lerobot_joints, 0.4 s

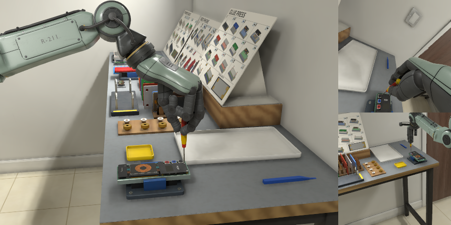R joints 16 11 95 -20 -69 32, 632 -208 135, 7 -3 -100, 69 -72 8, 1, tips 22 45 148, 31 67 150, 8 63 149, -14 51 70. Torso joints 824. Base. Camera 245 -787 425, 49 80 -35, 85 -52 0
{"j1.pos": 15.9, "j2.pos": 11.2, "j3.pos": 94.6, "j4.pos": -19.7, "j5.pos": -69.2, "j6.pos": 31.9, "grip.pos": 1, "thumb_x.pos": 21.7, "thumb_y.pos": 45.0, "thumb_z.pos": 148.3, "index_x.pos": 31.0, "index_y.pos": 66.9, "index_z.pos": 150.5, "middle_x.pos": 7.5, "middle_y.pos": 62.7, "middle_z.pos": 149.4, "ring_x.pos": -13.5, "ring_y.pos": 50.8, "ring_z.pos": 69.5, "t1.pos": 824.2, "forward.pos": 0.0, "left.pos": 0.0, "turn_left.pos": 0.0}

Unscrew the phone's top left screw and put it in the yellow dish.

{"j1.pos": 24.6, "j2.pos": 10.7, "j3.pos": 94.9, "j4.pos": 5.0, "j5.pos": -64.4, "j6.pos": -4.3, "grip.pos": 0, "thumb_x.pos": 23.2, "thumb_y.pos": 51.0, "thumb_z.pos": 146.5, "index_x.pos": 29.3, "index_y.pos": 60.5, "index_z.pos": 148.3, "middle_x.pos": 7.7, "middle_y.pos": 63.0, "middle_z.pos": 149.6, "ring_x.pos": -13.5, "ring_y.pos": 50.9, "ring_z.pos": 69.9, "t1.pos": 824.1, "forward.pos": -0.1, "left.pos": 0.0, "turn_left.pos": 0.0}
